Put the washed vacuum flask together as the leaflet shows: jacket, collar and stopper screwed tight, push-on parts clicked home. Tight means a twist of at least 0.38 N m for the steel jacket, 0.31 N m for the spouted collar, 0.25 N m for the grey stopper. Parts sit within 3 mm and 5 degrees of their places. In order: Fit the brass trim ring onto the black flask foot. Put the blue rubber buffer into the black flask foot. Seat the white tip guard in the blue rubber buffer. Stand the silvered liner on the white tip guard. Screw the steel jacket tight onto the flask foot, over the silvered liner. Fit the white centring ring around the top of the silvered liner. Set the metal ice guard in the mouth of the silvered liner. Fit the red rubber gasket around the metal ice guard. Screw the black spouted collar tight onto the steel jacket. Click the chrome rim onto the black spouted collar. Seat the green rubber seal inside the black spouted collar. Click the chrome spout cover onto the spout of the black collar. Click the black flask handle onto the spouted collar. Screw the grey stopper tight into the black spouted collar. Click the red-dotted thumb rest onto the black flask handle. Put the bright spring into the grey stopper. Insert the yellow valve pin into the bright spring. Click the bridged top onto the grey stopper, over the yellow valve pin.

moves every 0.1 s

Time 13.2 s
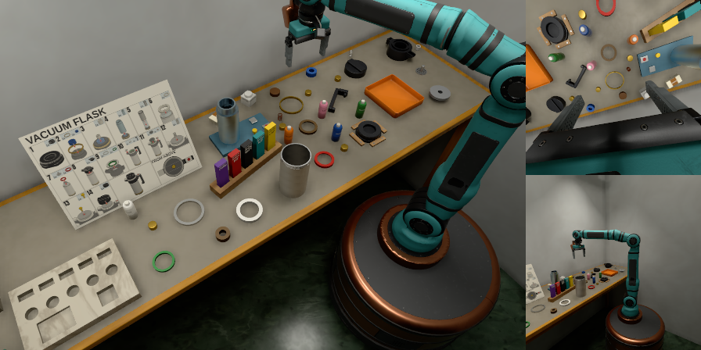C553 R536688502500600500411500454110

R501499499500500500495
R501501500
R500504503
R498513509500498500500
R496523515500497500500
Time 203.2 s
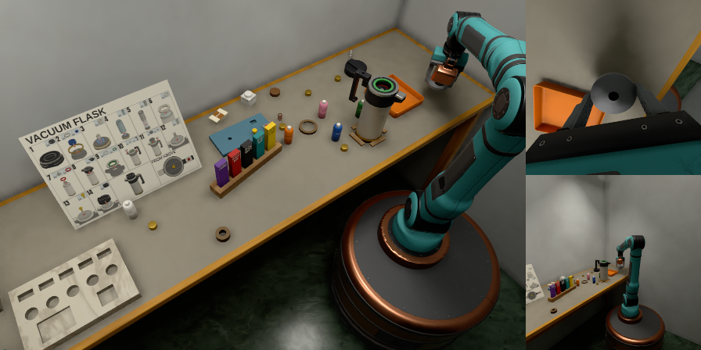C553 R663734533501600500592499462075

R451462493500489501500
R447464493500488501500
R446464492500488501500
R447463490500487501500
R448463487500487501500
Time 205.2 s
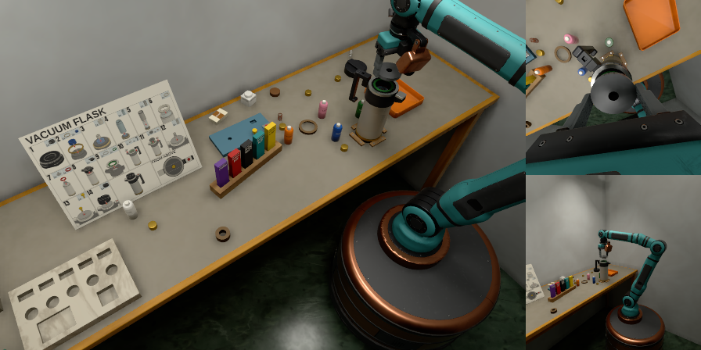C553 R597688486500600500595500532075

R497516495
R499508498
hold
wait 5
R501500500
R501501500
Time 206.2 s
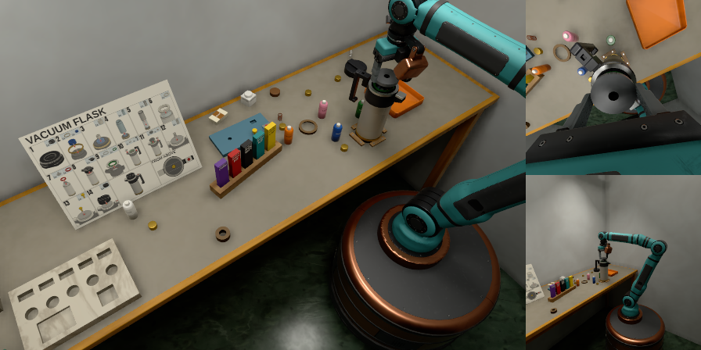C553 R596691485500600500595500532075

R501503500
R500505500
R500506500
R500506499
R500506499
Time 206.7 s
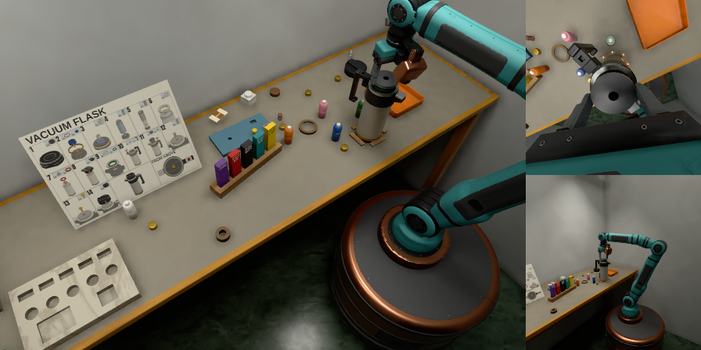C553 R596694485500600500595500532075

R500506499
R500506499
R501506499
hold
hold
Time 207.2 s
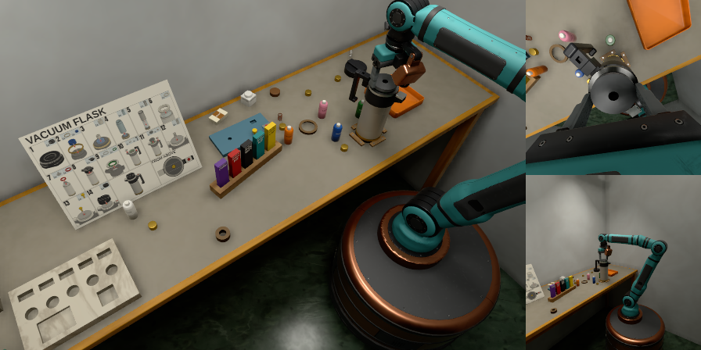C553 R596696485500600500595500532075

hold
R500501500500523500500
R500501500500546500500
R500501500500564500500
R501501499500567500500
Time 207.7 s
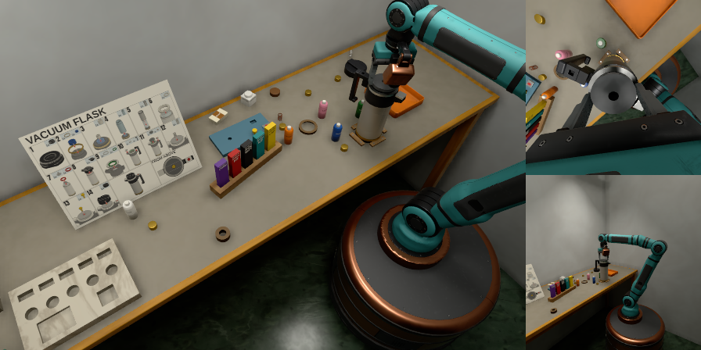C553 R596696485500600500599500489075

R501501499500568500500
R501501499500568500500
R501501499500568500500
R501501499500568500500
R500501499500568500500
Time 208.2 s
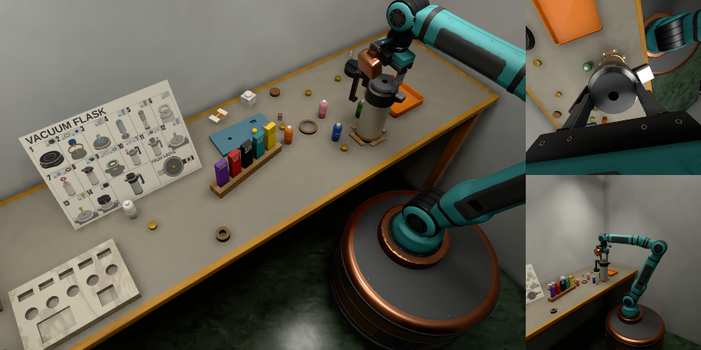C553 R597696485500600500550500414075

R500501499500568500500
R500501499500568500500
R500501499500568500500
R500501499500568500500
R500501499500568500500
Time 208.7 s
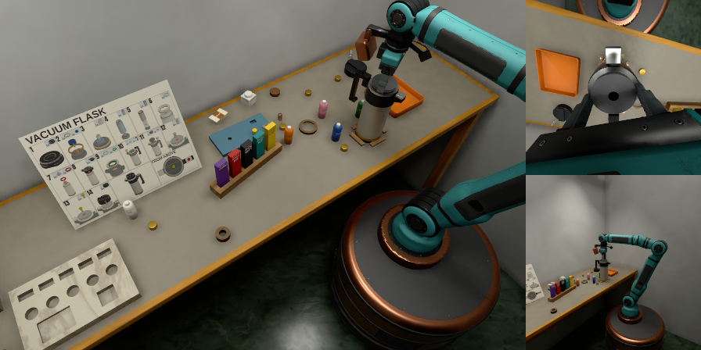C553 R597697485500600500442500419075

R500501499500569500500
R500501499500569500500
R499501500500568500500
R499501500500568500500
R499501500500568500500
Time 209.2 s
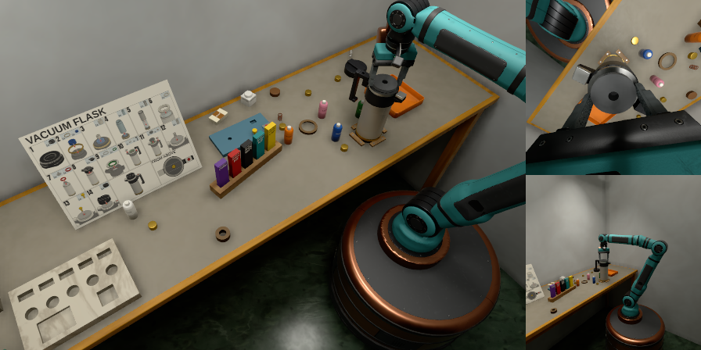C553 R596697485500600500400500509075

R500501500500568500500
R500501500500568500500
R500501500500568500500
R500501500500568500500
R500501500500568500500
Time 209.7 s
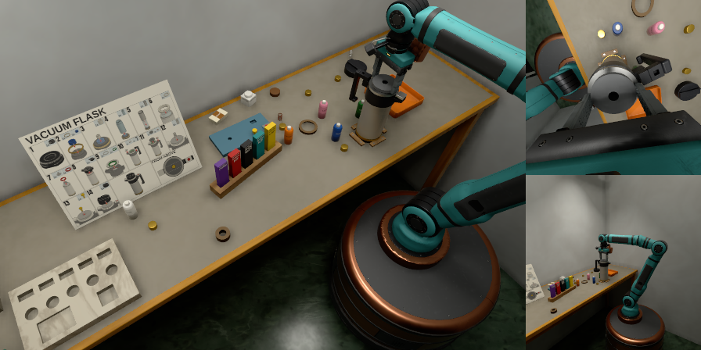C553 R596697485500600500458500591075

R500501500500568500500
R500501500500566500500
R500500500500557500500
R500500500500544500500
R500500500500526500500
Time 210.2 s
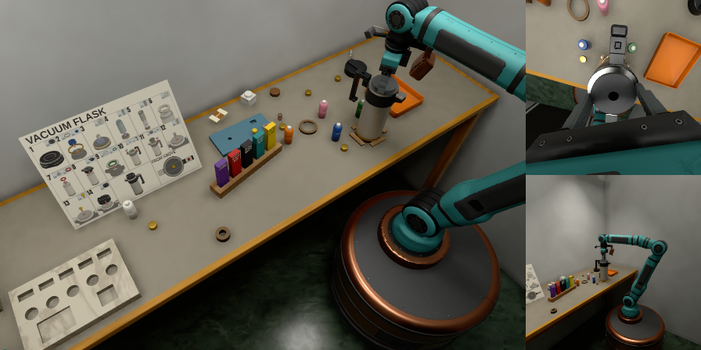C553 R596697485500600500542500591075

R500500500500512500500
hold
hold
R501500499
R501500499500500500510
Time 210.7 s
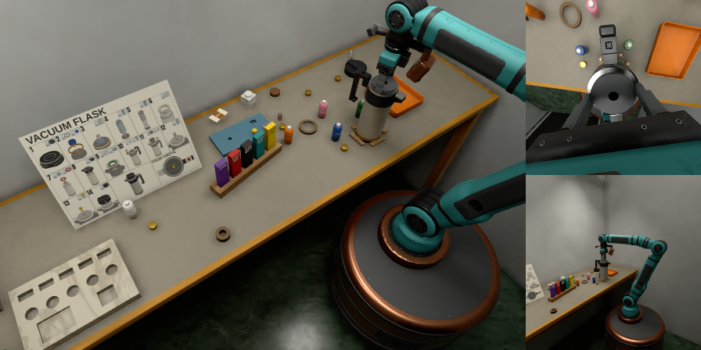C553 R596697485500600500556500583075

R501500499500500500509
hold
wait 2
R500496500
R500493499500497500500
R500493499500483500500
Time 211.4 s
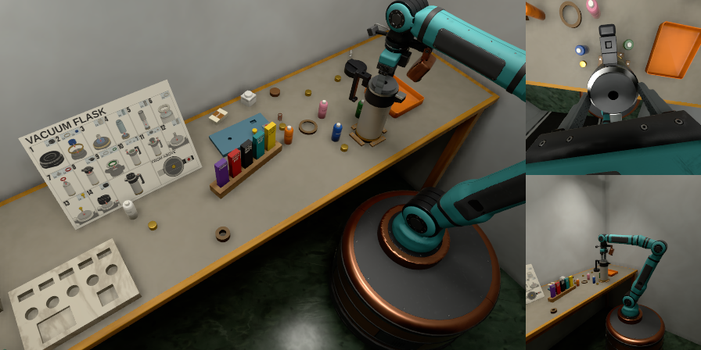C553 R596697485500600500555500583084

R500496499500467500500
R500499499500455500500
R500499499500452500500
R500499499501456500500
R500499499501463500500
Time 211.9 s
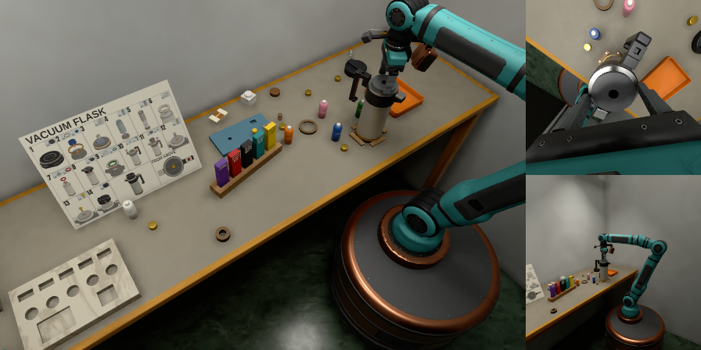C553 R596696485500600500498500600084

R501502499500477500500
R501505499500489500500
hold
R500502499500500500460
R500500500500501500460
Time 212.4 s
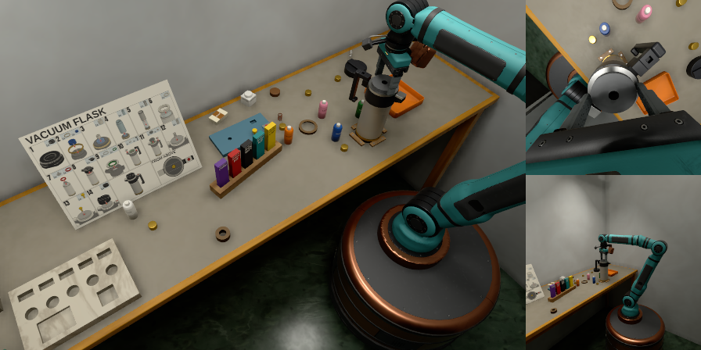C553 R596697485500600500477500597076

R500500500500501500460
R500500499500500500490
R500500499500502500490
R500500499500515500490
R500500500500529500500
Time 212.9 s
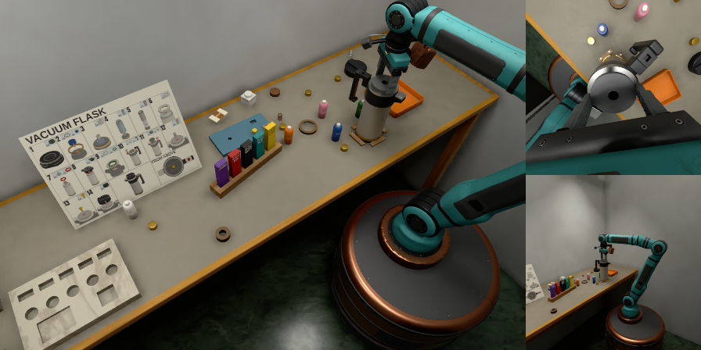C553 R596697485500600500487500599075

R500500500500539500500
R500500500500539500500
R500500500500528500500
hold
hold
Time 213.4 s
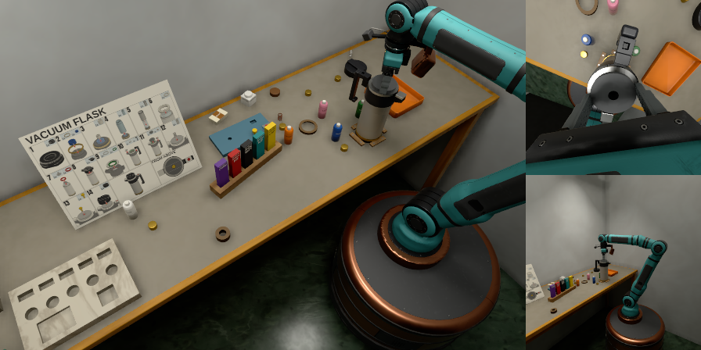C553 R596697485500600500528500596075

hold
hold
R500500499501501500510
R500500499501501500509
hold
hold
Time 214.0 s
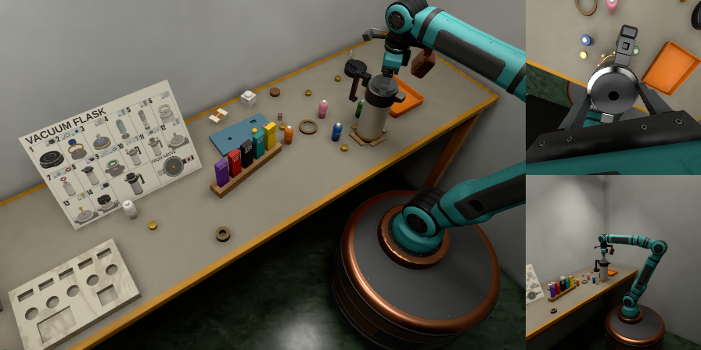C553 R596697485500600501529499596084

hold
hold
R500495500
R499490500
R493483500500498501500
R483480500500495501500
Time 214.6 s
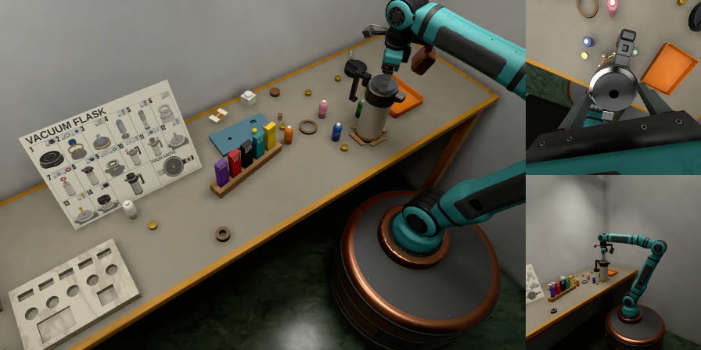C553 R595694485500600501528499596084

R468483500500491502500
R455490501500488503500
R444501502500485504500
R438510502500484505460
R436517502500483505460
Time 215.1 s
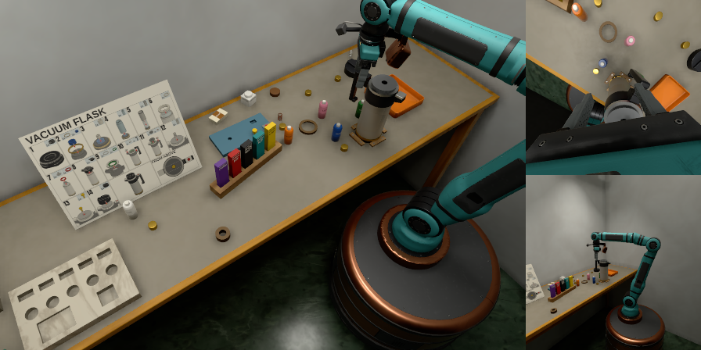C553 R573693486495600500508500600063

R436520502500483505467
R437523502500483505500
R438526502500483505500
R439529501499483505500
R441531501499484505500
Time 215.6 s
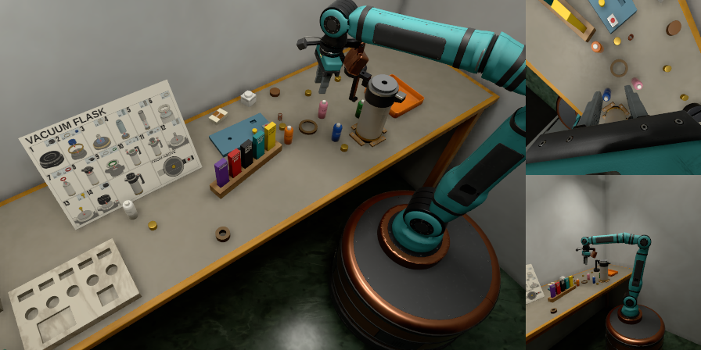C553 R545704487489599498482500598041

R442534501499484505500
R444535502499485505500
R444537501499485505500
R446538502499485505500
R449540501499486504500
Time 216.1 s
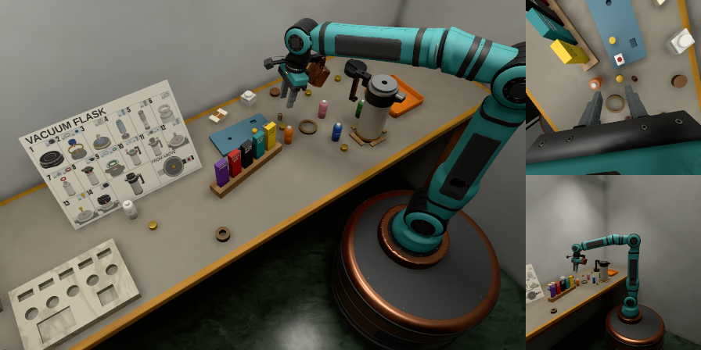C553 R520720488484598493459500591041

R455541502499488504500
R466540501499491503500
R477537500499493502500
R489528500
R496518500
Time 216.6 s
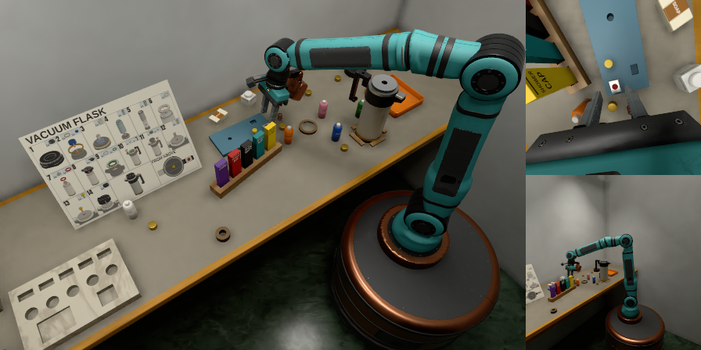C553 R507737488483598489449500586041

R500508500500500501500
hold
hold
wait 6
R502498500
hold
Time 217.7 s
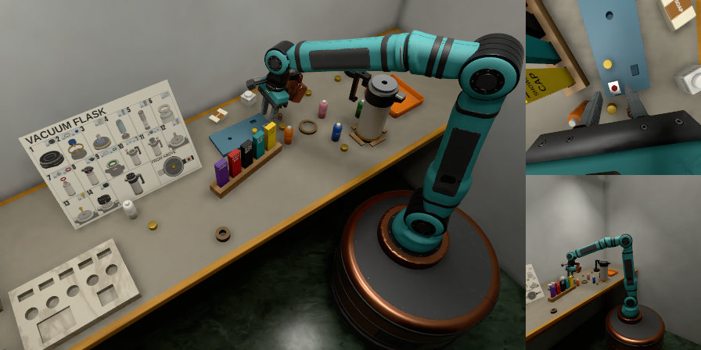C553 R507738488482598489449500586041

hold
R501499500
R501499500
hold
R501499500
R501504500
R501510500
R501518499
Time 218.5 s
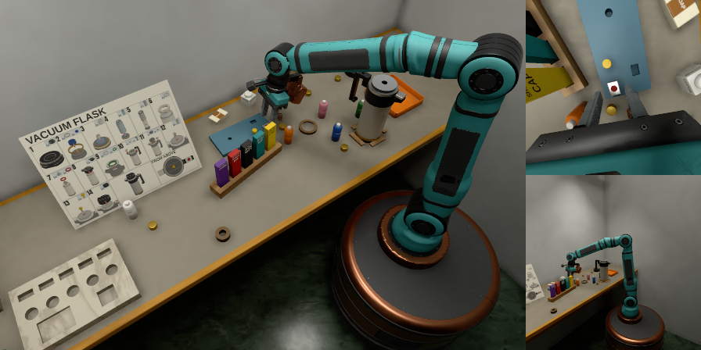C553 R507741488482598489449500586041

R501522499
R501521499500499500500
R501517500
R501509500
hold
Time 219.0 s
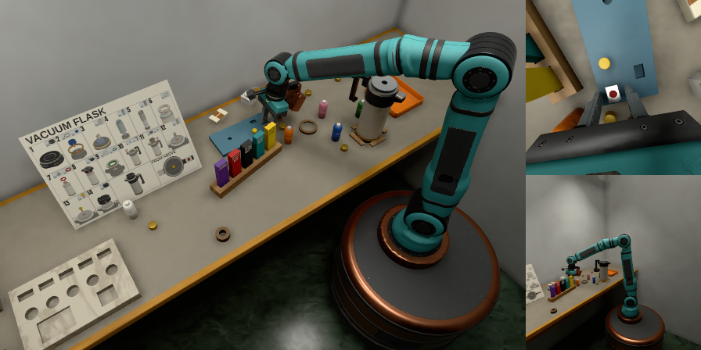C553 R507748488483598489448500585041

hold
R501498500500500501460
R501499500
hold
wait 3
R501495500
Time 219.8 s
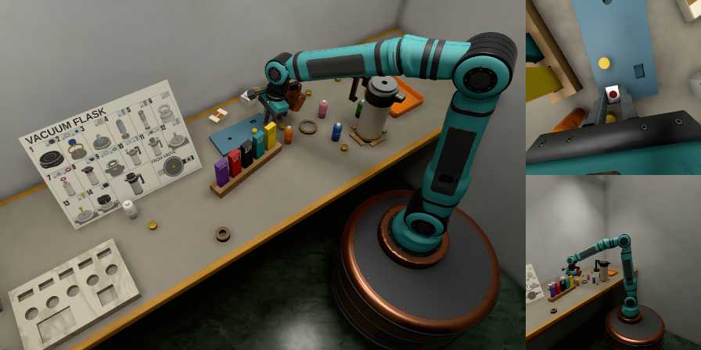C553 R507749488482598489448500585023

R501490500
R503479500
R506469500501499500500
R513458500500494500500
R521452501500487500500
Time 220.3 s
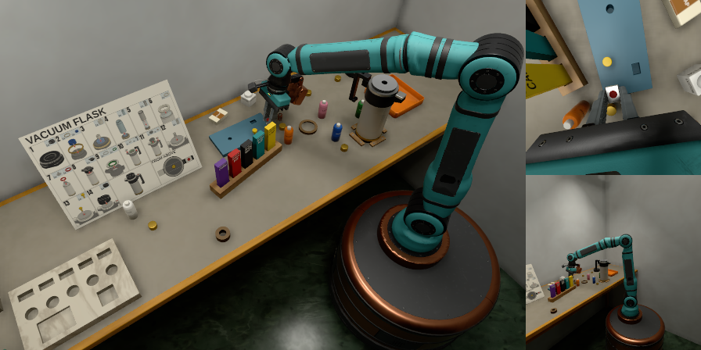C553 R509739489482598489446500584023

R531450503500478500500
R539452504500471500500
R546454504500467499500
R548456504500466499500
R550458505500465499500
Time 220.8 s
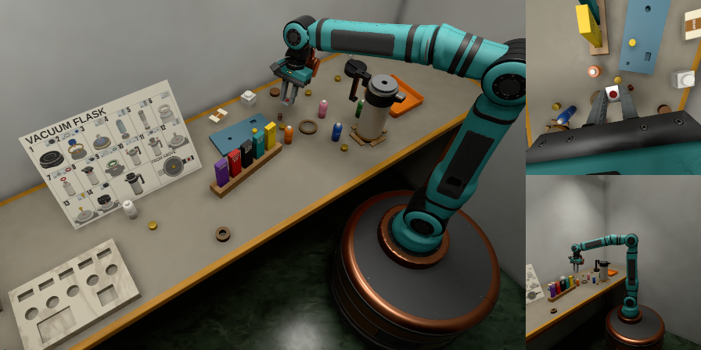C553 R525718490488598483417500555023

R551459505500464500500
R553461506500463500500
R555463506500463500500
R556467506500462499500
R557469507500461499500
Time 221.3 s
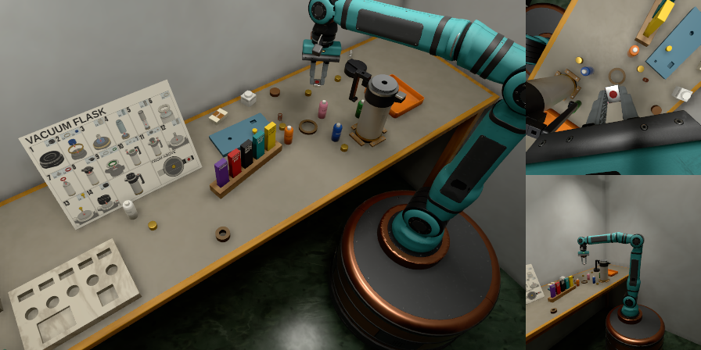C553 R548702493498598479400499502023

R558472508500460499500
R558475508500460499500
R557478508500460499500
R555481507501462499500
R546487506501468499500
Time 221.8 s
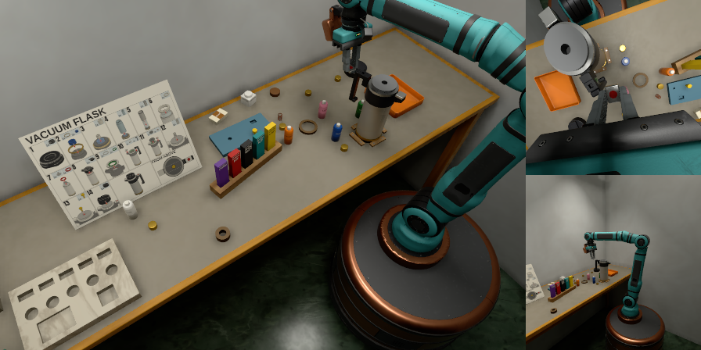C553 R573691497511598482417499445023

R535495504501476499500
R521502503500485499500
R510506501
hold
hold
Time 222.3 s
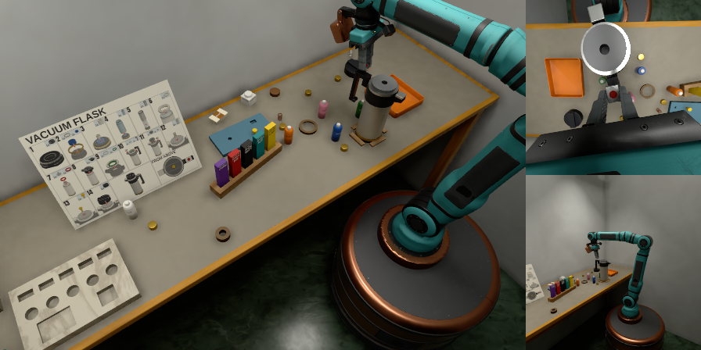C553 R583691498515598486432500427023

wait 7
R500500499
hold
hold
hold
hold
R501501499
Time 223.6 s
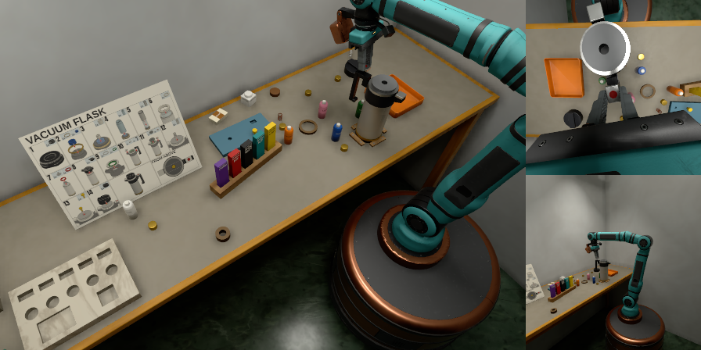C553 R582692498515598486431500427023

R501502499
R501504499
R500505499
R500506499
R500506499
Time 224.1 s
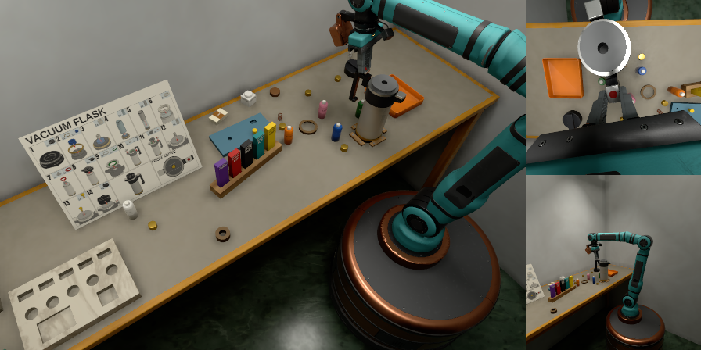C553 R582694498515598486431500427023

R501506499
R501504499
hold
hold
R501501500
R501503500
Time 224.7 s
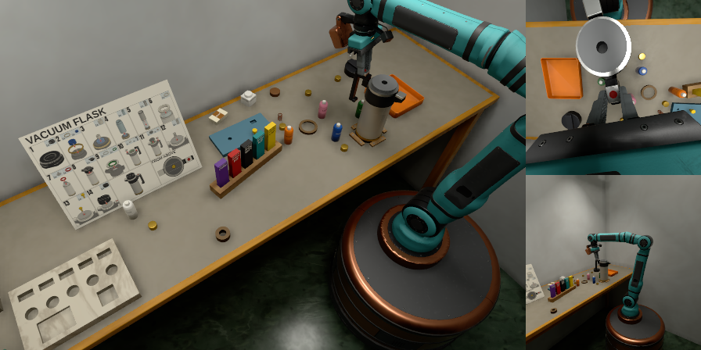C553 R582696498515598486431500427023

R501504499
R501505499
R501507499
R501508499
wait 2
R502503499
R502498499
hold
R501498499
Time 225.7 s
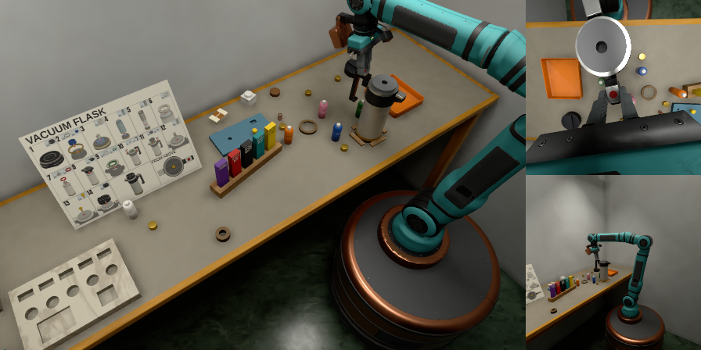C553 R582696498515598485431500427023

hold
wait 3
R501499499501500500514
R501500499
hold
hold
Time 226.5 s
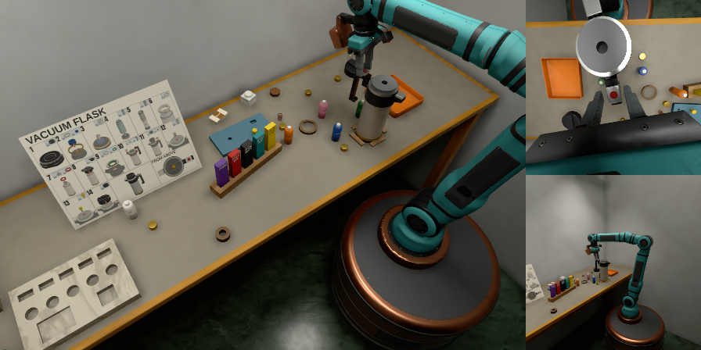C553 R583696498515598486431500427037

hold
hold
R500495500
R501491500
R501484503500497500500
R502481508500494500500
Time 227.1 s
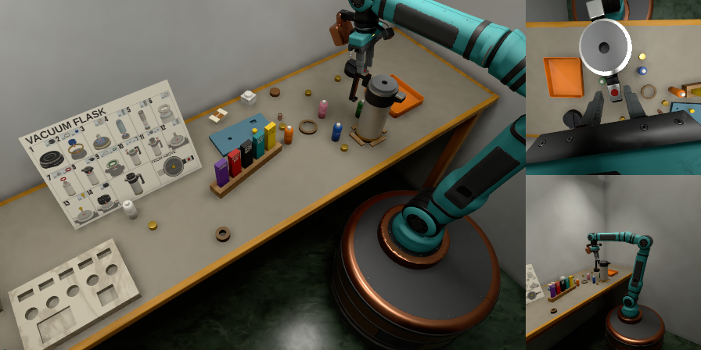C553 R583693498516598486433501426037

R504485520500486500500
R506495532499479499500
R508509544499470498500
R509520552500465498489
R510526557500462498500
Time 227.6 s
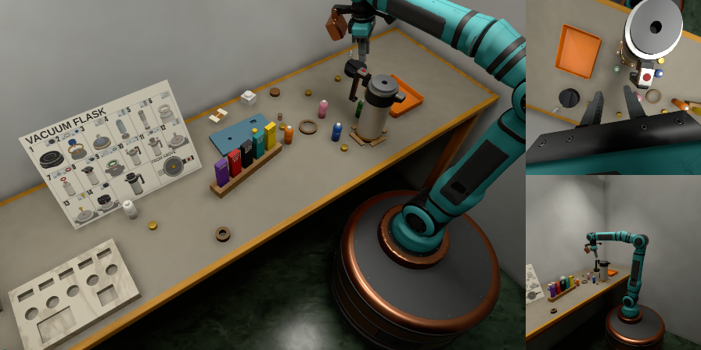C553 R585694516521597493466500406037

R510528558500461498500
R509528558500461498500
R509529558501461498500
R509528558501461498500
R509529559502461498500
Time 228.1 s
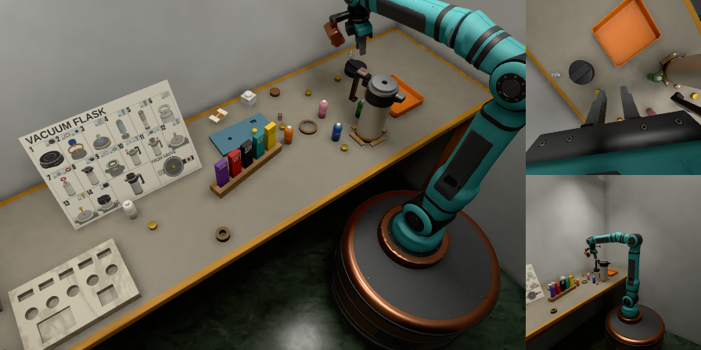C553 R589707542524597506525500403026

R508529559502460499500
R507528559502460499500
R507528559502460499500
R506528559503461499500
R506528559503461499500
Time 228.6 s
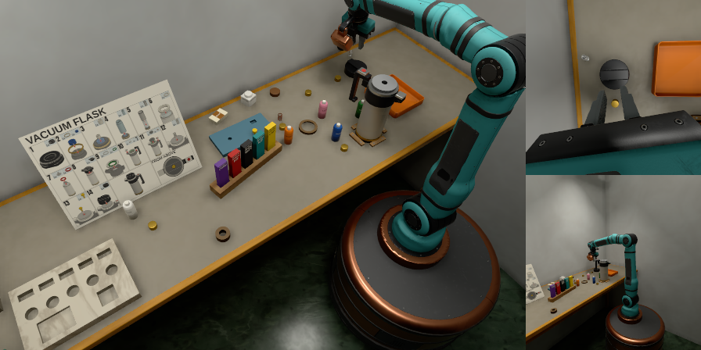C553 R592721568518596521576500435026

R506528558503461499500
R506527557503461499500
R505527555502463499500
R505524547502469500500
R503522536502476500500
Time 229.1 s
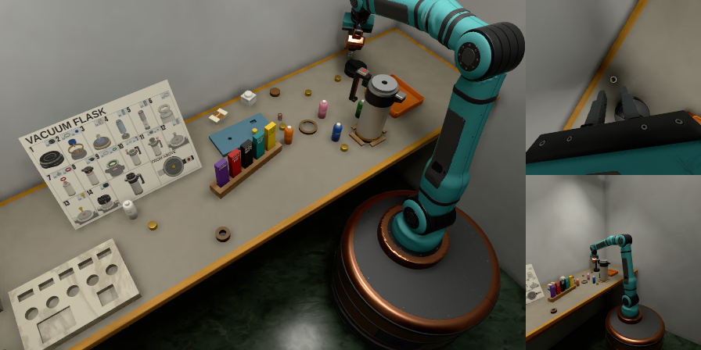C553 R594733592505596529599500485026

R502516522502484500500
R501511510
R500505503501497500500
hold
hold
R500499499
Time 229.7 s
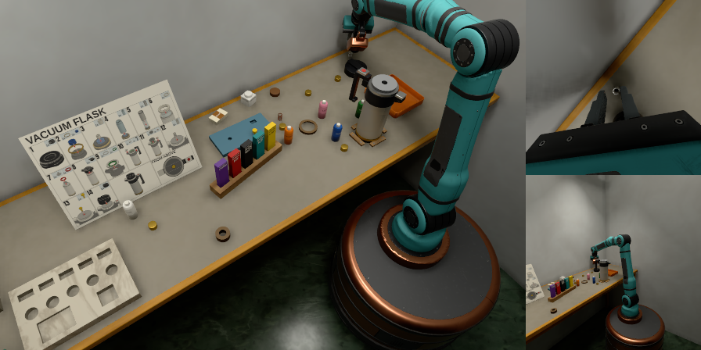C553 R595737597501595531600500495026

hold
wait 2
R501504499
R501510499
R502518499
R502523499
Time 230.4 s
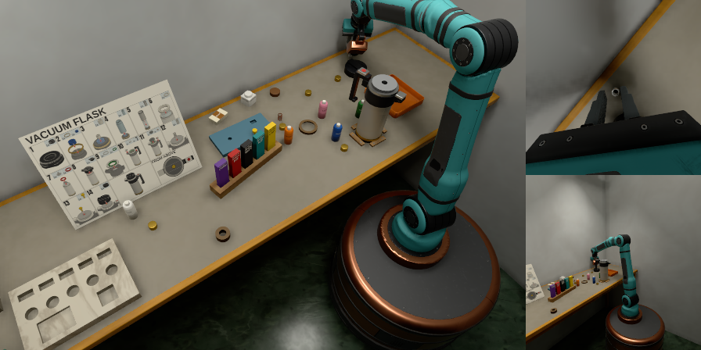C553 R595742597502595531600500495026

R502521499
R501517499
R500509498
hold
hold
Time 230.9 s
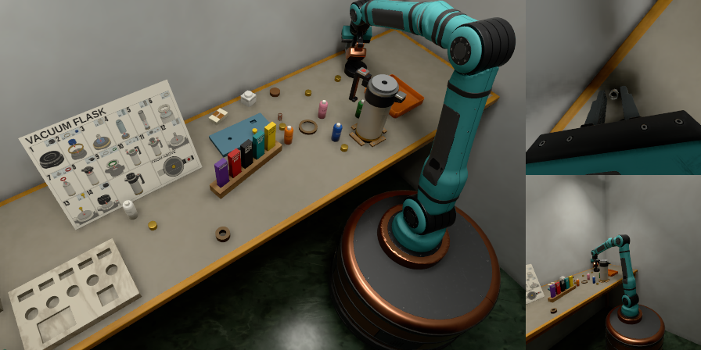C553 R595748596502595531600500495026

hold
R500499500500500500485
hold
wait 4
R500495499
R500489498
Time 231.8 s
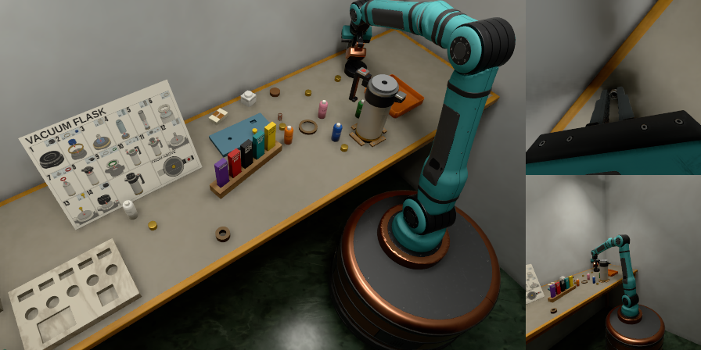C553 R595748597502595531600500495015

R500478496
R501467492500501500500
R501456484500505500500
R501450474500511500500
R501450463500520500500
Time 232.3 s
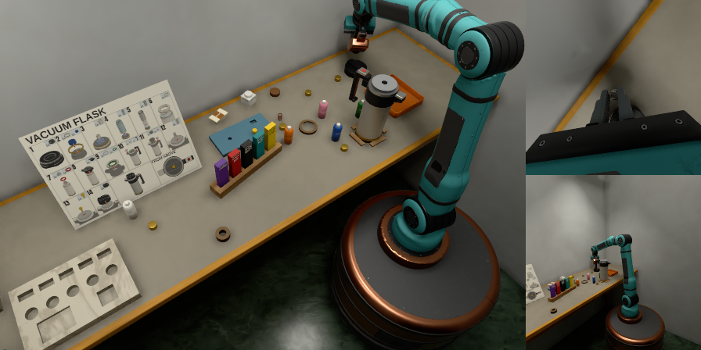C553 R596736593502595531600500492015

R502454454500526500500
R503459447500529500500
R502462444500530500500
R502464442499530500500
R502465441499530500500
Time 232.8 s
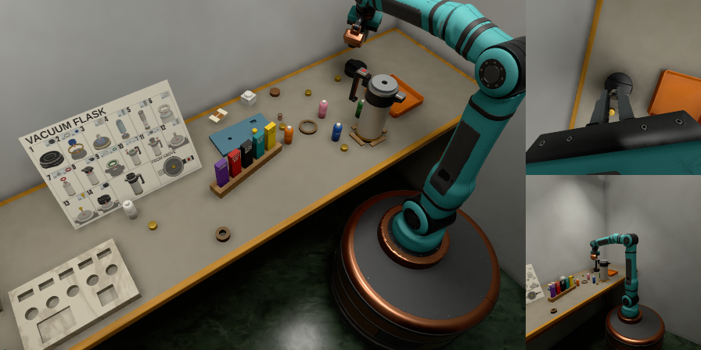C553 R596715570515595527586501449015

R502466439499530500500
R503467438500530500500
R502469438500531500500
R502471437499532500500
R501473436499532500500
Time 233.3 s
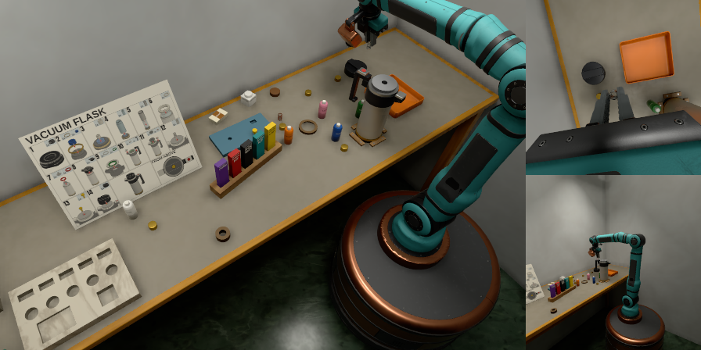C553 R597701543526595518554501416015

R501475435499533500500
R501478433499533500500
R501479433499534500500
R501481432499534500500
R501482432499534500500
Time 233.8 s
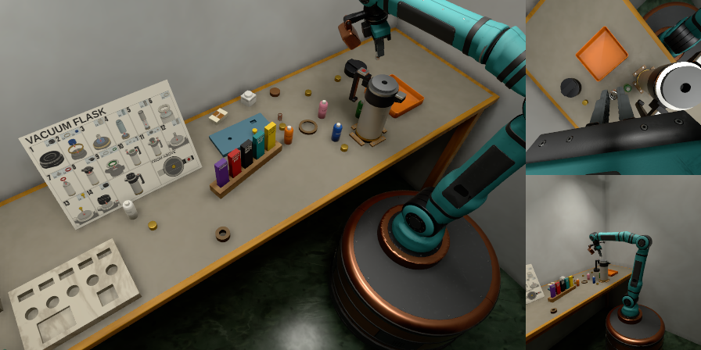C553 R598691514531595503506501400015

R500483432499534500500
R500484435499532501500
R499490445499528501500
R500497457499522501500
R499504474499513500500
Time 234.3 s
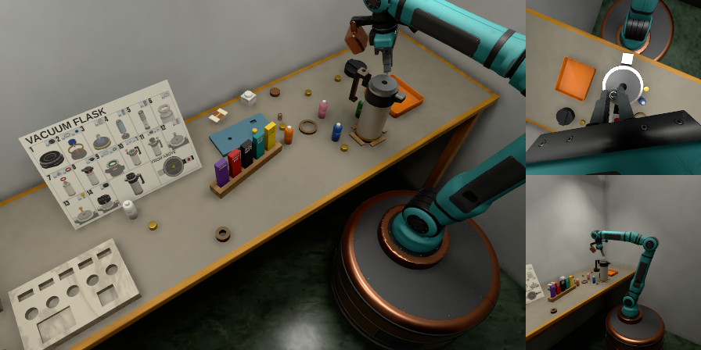C553 R597686488529595489461501408015

R500506486499506500500
R500505495499502500500
hold
hold
hold
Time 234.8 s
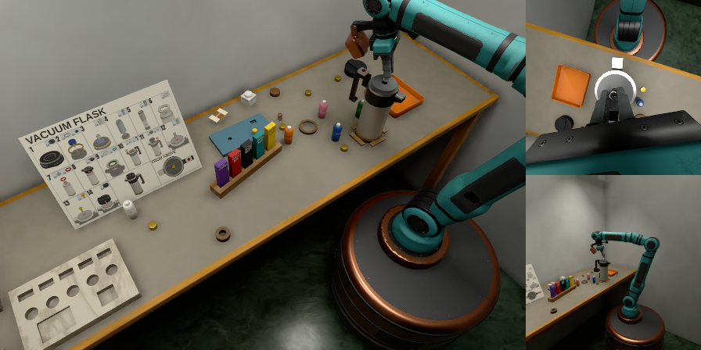C553 R597688484528595486456500410015

R500499499
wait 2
R501500499498500496500
R502501498494500488500
R502502499493500485500
R501504499495500489500
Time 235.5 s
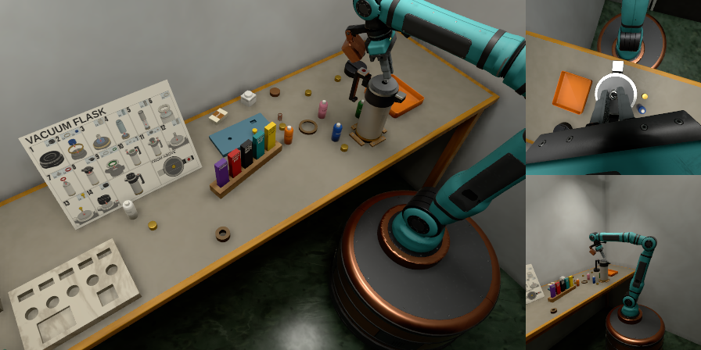C553 R598688484540590481456500410015

R501505499
R501505498
R501506499
R500506499
R500499499
